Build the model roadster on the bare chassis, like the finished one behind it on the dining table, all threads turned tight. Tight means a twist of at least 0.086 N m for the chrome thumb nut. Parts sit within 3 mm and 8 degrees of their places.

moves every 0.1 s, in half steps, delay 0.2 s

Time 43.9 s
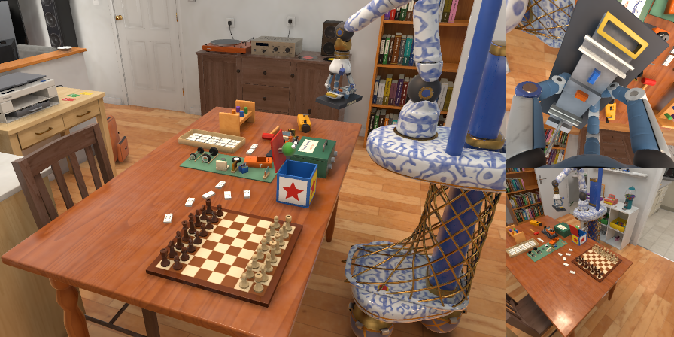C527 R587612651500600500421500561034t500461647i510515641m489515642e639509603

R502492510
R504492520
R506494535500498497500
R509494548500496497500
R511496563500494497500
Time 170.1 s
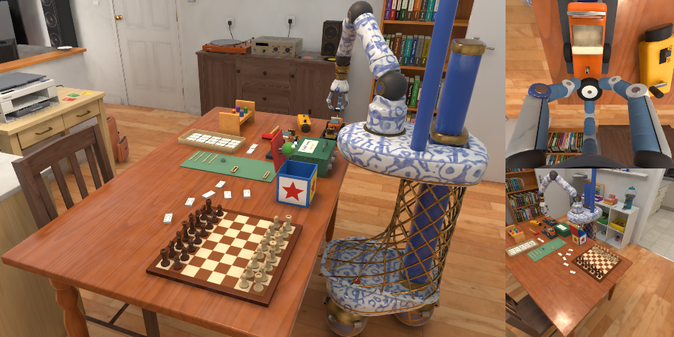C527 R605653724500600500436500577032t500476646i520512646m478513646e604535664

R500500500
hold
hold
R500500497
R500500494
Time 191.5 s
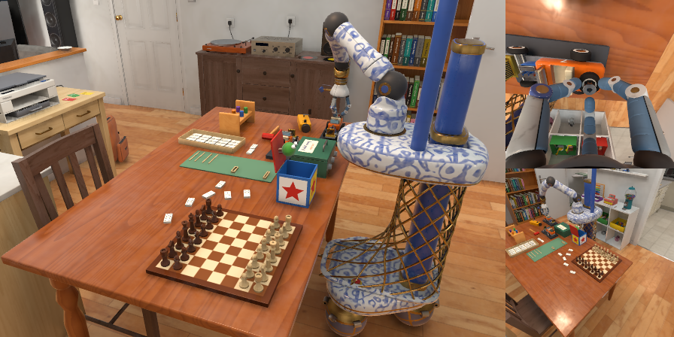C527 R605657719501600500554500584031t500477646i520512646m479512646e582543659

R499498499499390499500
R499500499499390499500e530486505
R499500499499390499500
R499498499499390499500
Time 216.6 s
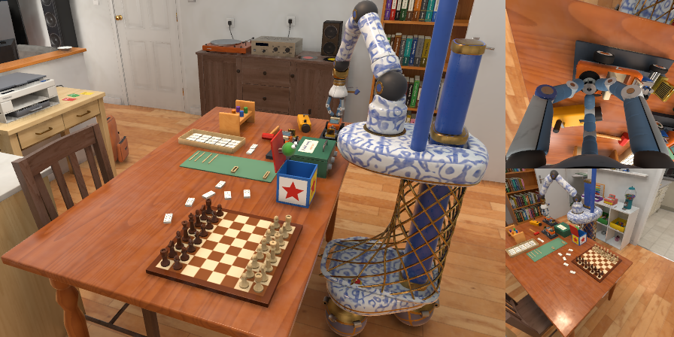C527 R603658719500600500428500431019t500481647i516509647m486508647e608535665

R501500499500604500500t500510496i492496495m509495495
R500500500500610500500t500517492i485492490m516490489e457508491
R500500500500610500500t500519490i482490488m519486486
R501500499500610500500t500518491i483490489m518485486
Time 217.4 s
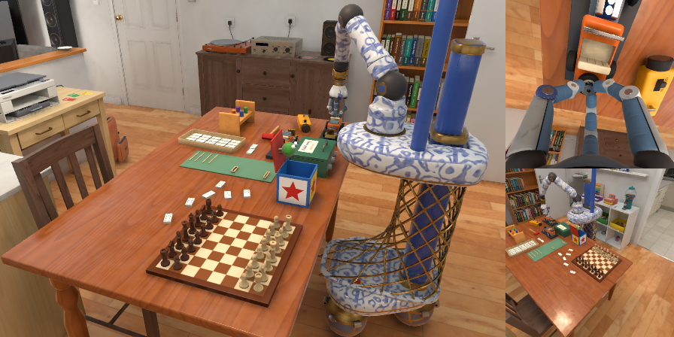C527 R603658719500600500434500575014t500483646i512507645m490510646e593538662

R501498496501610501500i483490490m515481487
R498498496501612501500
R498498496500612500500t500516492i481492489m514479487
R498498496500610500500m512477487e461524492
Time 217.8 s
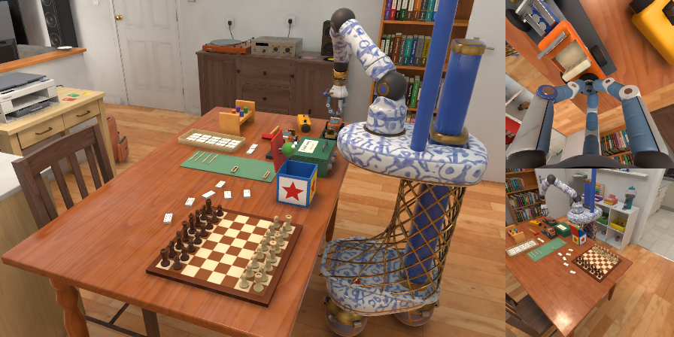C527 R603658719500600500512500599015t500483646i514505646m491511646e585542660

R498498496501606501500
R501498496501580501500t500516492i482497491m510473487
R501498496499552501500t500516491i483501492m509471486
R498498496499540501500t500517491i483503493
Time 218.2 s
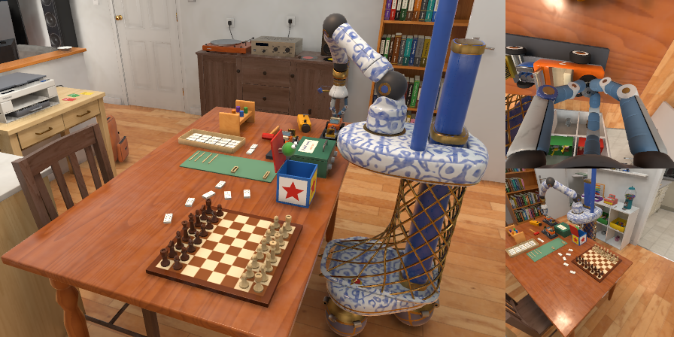C527 R603658719500600500576500565013t500484646i512501644m494515646e578546658

R499498499501484499500i485505494
R500498497501466499500i491505497m509472487
Rt500515493i496501499
R501500496i498501500
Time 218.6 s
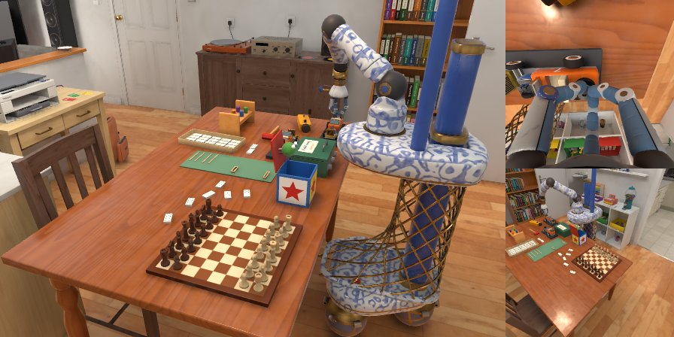C527 R603658720500600501578499563005t500486645i502504641m492511646e578547658

Rt500516491
hold
Rt500516491i499501500
R501500493t500508496m507487493
R504500490t500499500i499500500m500499500
R505500488t500499500i501500500m499500500
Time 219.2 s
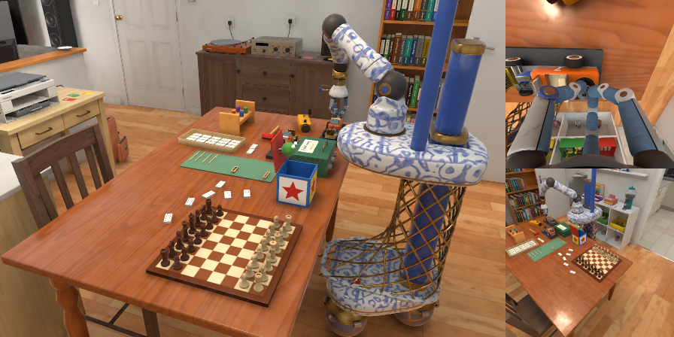C527 R603658720500600501577499564006t500486646i503504641m492511646e578546658

R505502486t500498500i501500500m498499500
R506502484t500498500i501501500m497499500
R506502484t500498500i500500499m496499500
R506502487t500492500i509505501m488502500
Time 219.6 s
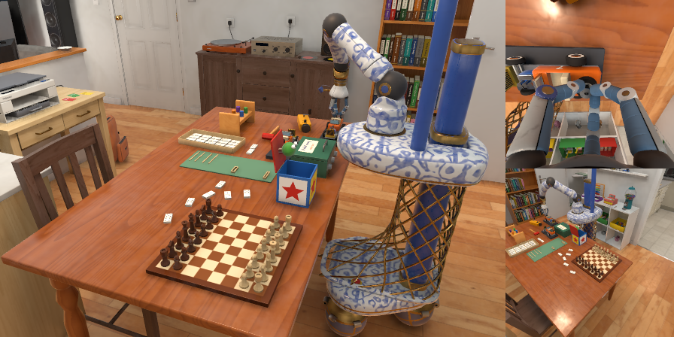C527 R603658719500600501577499564013t500482646i507506643m492515646e578545658

Rt500491500i511506502m486499500
Rt500495500i512506502m489498500
Rt500499500i510504502m496498500
Rt500499501i503501502
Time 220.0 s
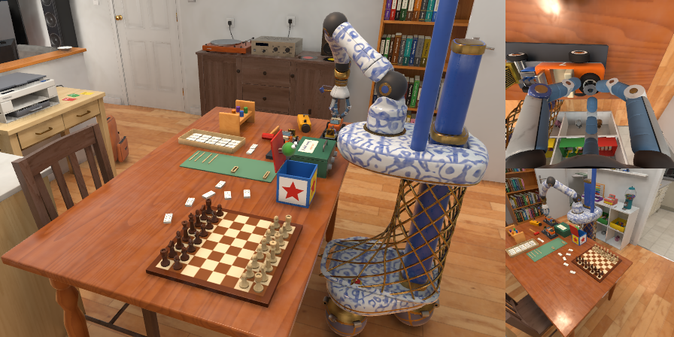C527 R604658717500600501577499564032t500476646i519512645m479514646e579545657

Ri499499501
hold
Rt500503501i496498500m503498501
Rt500504501i496497500
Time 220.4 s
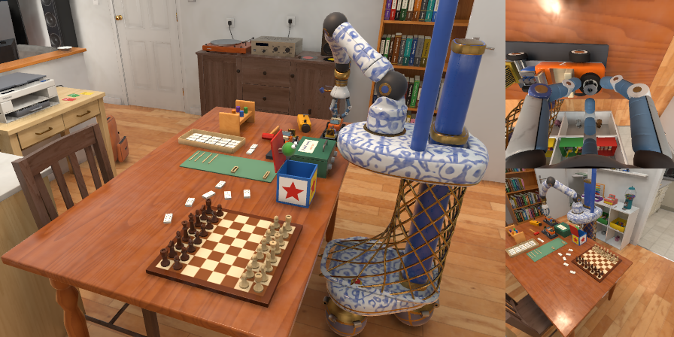C527 R604658717500600501577500564034t500476646i522513647m478513646e579545657

Rt500504500i496497500m503497500
R499500501t500506500i495497500m505497500
Rt500505500i495497500m505497500
Rt500505500i495497500m505497500
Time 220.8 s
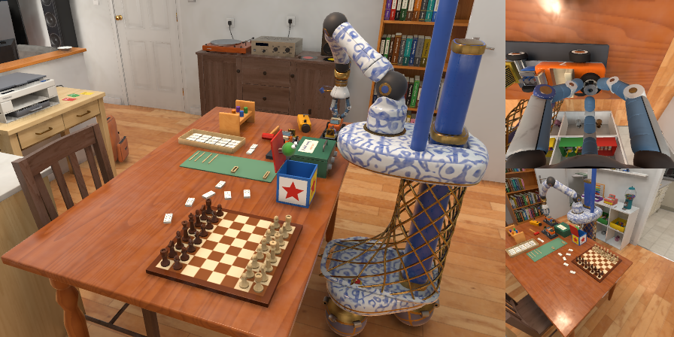C527 R604658717500600501577499564024t500481647i517510647m482510647e579545657

Rt500501500i499500500m505497500
Rt500502499i497498499m502499499
Rt500509495i488493493m510494494
Rt500515492i481489488m517490489
hold
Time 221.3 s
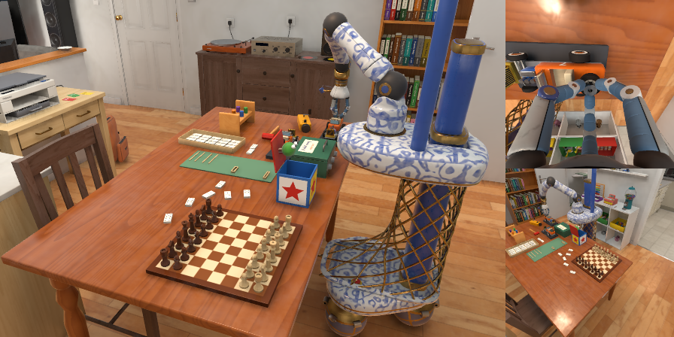C527 R604658717500600501577499564017t500484647i515509647m486508647e579545657

hold
Ri483489490
R500500500
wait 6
R499500499500508500500
R499500499500516500500
R500500500500520500500
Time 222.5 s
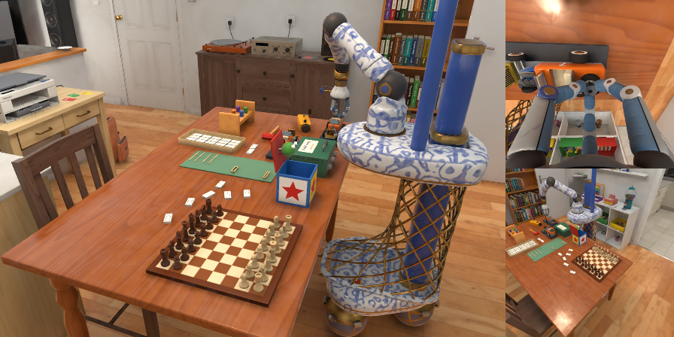C527 R604658717500600501577499564015t500485646i514508646m486508646e579545657

R500500500500520500500
R500500500500520500500
R500500500500520500500
R499500501500518500500
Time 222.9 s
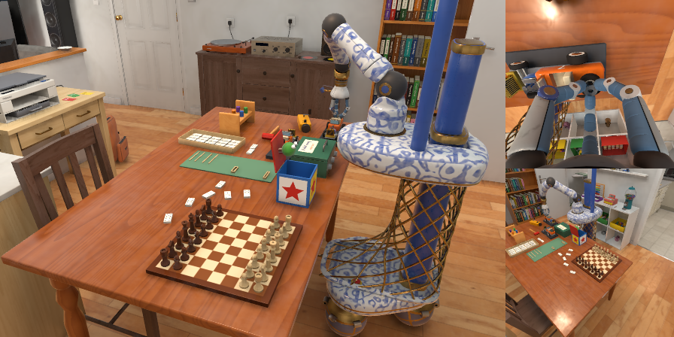C527 R604658717500600500585499553015t500485646i515507646m487508646e578546657

R499500501500518500500t500515492i478490487m516488489
R499500501500520500500t500517491i476489485m518486487
R499500501500520500500t500519490i473489483m519484486
R500498503500514500500
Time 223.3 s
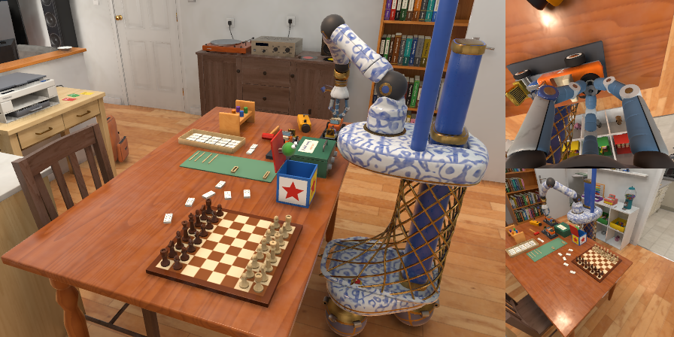C527 R604658717500600500592500539015t500486646i516506646m488509646e576547657

R500498503501510501500i472491484
R500500500500498500500m517484487
hold
hold
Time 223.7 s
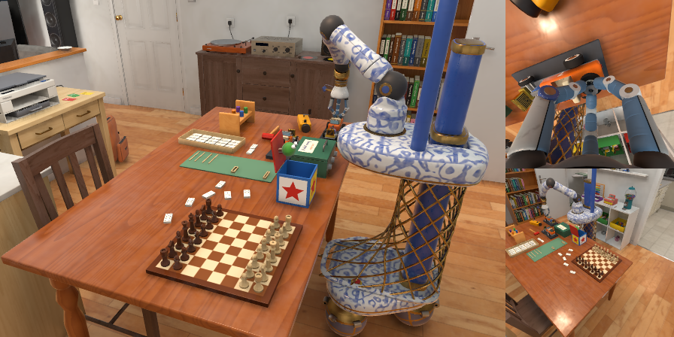C527 R604658716500600500595500530014t500486646i517505647m490509645e576547657

Rt501518490i471492483m516483487
hold
Rt501511494i482494491m511490493
Rt500502499i497499499m502499499
Rt500499500i501500500m500501500
Rt500499500i501501500m499501500
Rt500498500i501501500m498501500
Rt500498500i501501500
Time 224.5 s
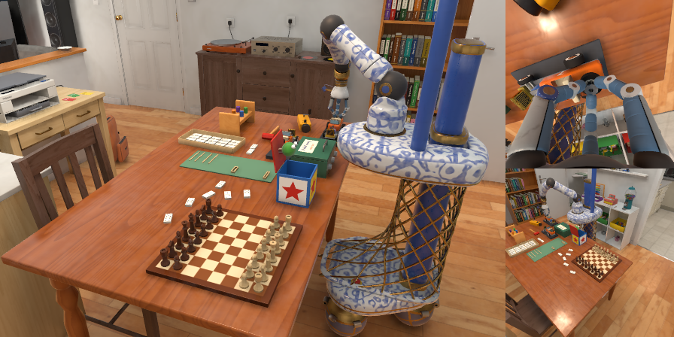C527 R604658716500600500595500533019t500483646i519506647m488510646e576547657

Rt500494500i503504500m494502500
Ri503506500
Ri502505500m495501501
Ri500502500m497500501
R500494500i499500500
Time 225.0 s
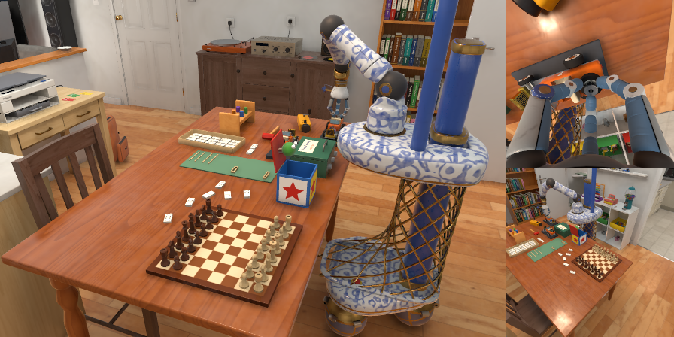C527 R604658717500600500595500532029t500478646i521510647m483512646e576547657

R500480500
R500456500i499500500
R500428500
R499406501
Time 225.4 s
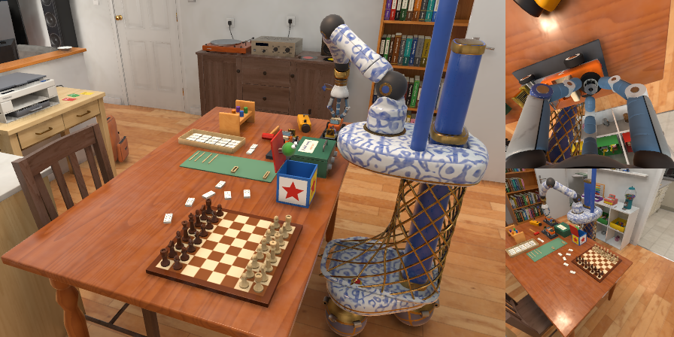C527 R604655717500600500595500532030t500477646i521511647m481512647e576544655

R499396501
R500410500
R501452499
R500486500
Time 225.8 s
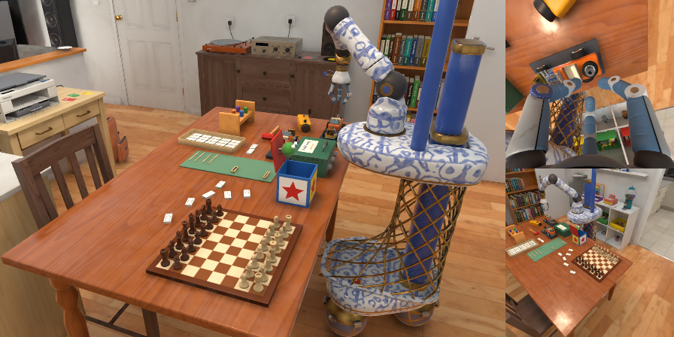C527 R604634717500600500595500532030t500477646i520511647m481512647e579535647

hold
hold
hold
hold
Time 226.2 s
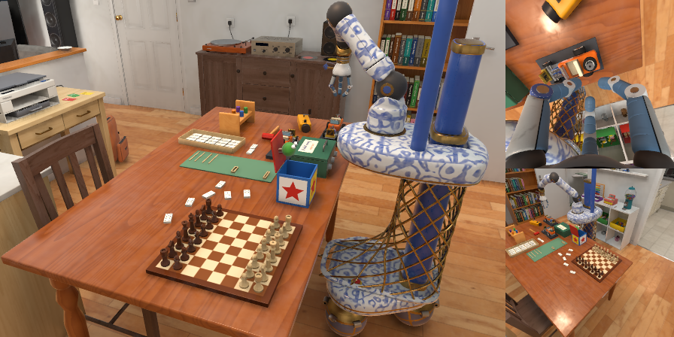C527 R604631716501600500595500532030t500477646i520511647m481512647e580534646

hold
hold
hold
hold
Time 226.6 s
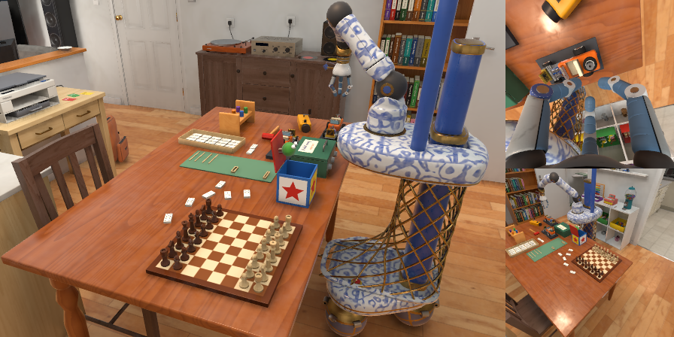C527 R604631716501600500595500532030t500477646i520511647m481512647e580534646

hold
hold
hold
hold
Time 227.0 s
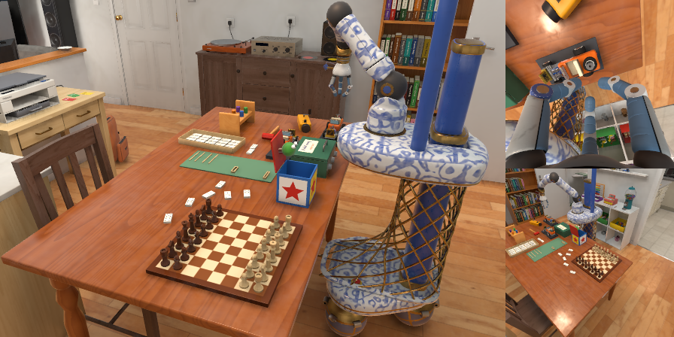C527 R604631717501600500595500532030t500477646i520511647m481512647e580534646

done
